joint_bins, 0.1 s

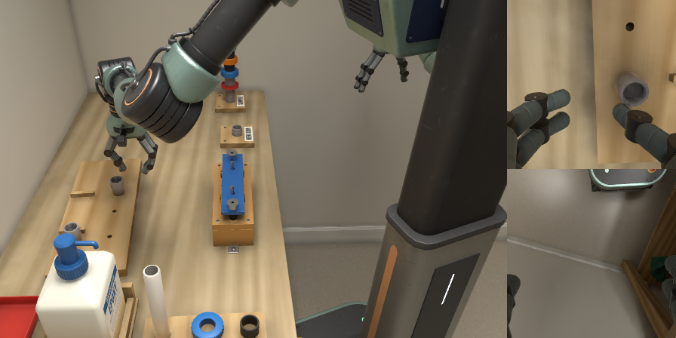R joints -1 -7 115 -7 -114 -93, 395 -211 188, 0 0 -100, 0 100 0, 126, tips 0 -75 146, 12 74 147, -12 74 147. L joints -9 45 87 46 -79 -113, 372 497 98, 0 -1 -100, 36 93 0, 38, tips 0 28 146, 12 -27 146, -12 -27 147. Torso joints 872. Base. Camera -568 579 751, 74 -31 -59, -38 -93 1

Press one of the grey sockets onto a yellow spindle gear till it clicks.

128 128 128 128 128 128 255 128 128 128 128 128 128 128 128 128 133 128 117 129 130 120 77 128 128 128 128 128 128 128 128 128 128 128 128 128
